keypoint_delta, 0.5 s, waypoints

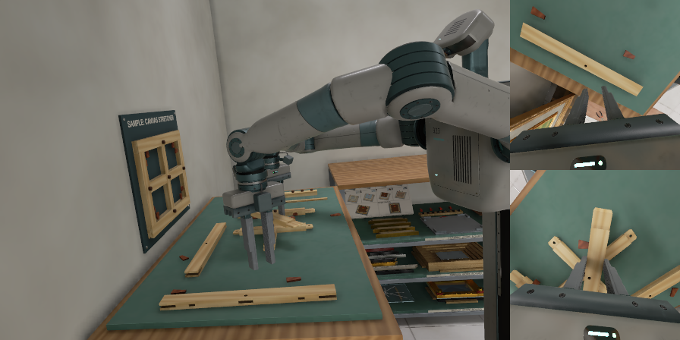R 27 377 1217, 0 100 0, -83 0 -56, 39. L -25 340 776, 0 100 0, 86 0 51, 33. Base. Camera 1314, -2 17 98, 99 12 0

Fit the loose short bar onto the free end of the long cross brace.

R501521353454501485546501511 L500500499501499501501499501 B500500500
